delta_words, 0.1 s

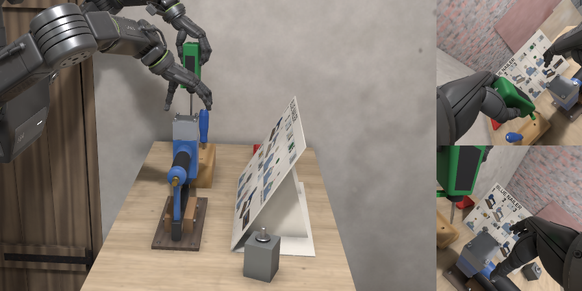R -67 373 1309, 6 99 12, 99 -7 12, 81, tips 13 -10 103, 18 89 104, 3 90 105, -10 90 102, -24 88 86. L -64 292 1457, -1 100 -5, -97 0 22, 36, tips 12 -17 104, 17 -66 105, 3 -66 106, -11 -54 101, -23 -60 92. Base. Camera 1463, 1 34 94, 100 -2 0

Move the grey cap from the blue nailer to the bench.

R left 6 down 4 away 32 tipnear 6 cw 9 tipleft 3t500500500m500500500r500500500 L right 14 down 51 away 40 ccw 5 tipleft 1 close 15t504462483i499525493m500515496r500495501l500500500 B500500500
